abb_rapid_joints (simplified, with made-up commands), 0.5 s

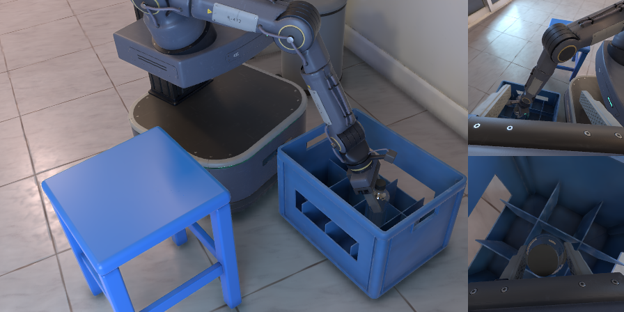R joints -17 110 -19 53 43 -2 139, 575 9 169, 41 15 -90, 34 -94 0, 56. L joints -4 17 -14 106 38 69 59, 412 121 717, -3 -79 -62, -100 6 -3, 110. Torso joints 179. Camera 994 -926 1211, -54 53 -66, 75 66 -8
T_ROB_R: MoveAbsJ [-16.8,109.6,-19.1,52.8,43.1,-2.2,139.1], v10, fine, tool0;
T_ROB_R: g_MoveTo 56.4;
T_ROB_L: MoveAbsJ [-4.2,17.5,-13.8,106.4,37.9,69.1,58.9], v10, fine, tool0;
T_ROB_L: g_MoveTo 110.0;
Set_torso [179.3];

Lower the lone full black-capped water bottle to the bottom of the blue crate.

T_ROB_R: MoveAbsJ [-17.0,110.2,-19.8,52.1,43.6,-1.7,139.3], v10, fine, tool0;
T_ROB_R: g_MoveTo 78.4;
T_ROB_L: MoveAbsJ [-4.2,17.5,-13.8,106.4,38.0,69.1,58.9], v10, fine, tool0;
